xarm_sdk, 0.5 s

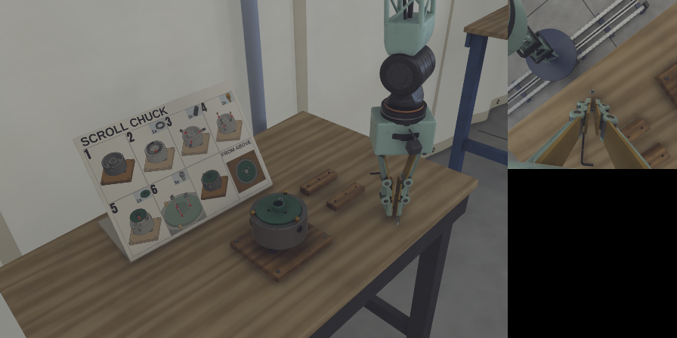R 146 -468 893, 0 0 -100, 71 -71 0, 8. Camera 922 -4 1597, -52 -65 -56, -75 66 -8
arm.set_servo_cartesian([146.0, -468.4, 892.6, -179.8, 0.0, 45.1])
arm.set_gripper_position(38)

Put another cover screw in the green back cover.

arm.set_servo_cartesian([207.9, -489.6, 962.7, -180.1, 0.0, 58.5])
arm.set_gripper_position(0)
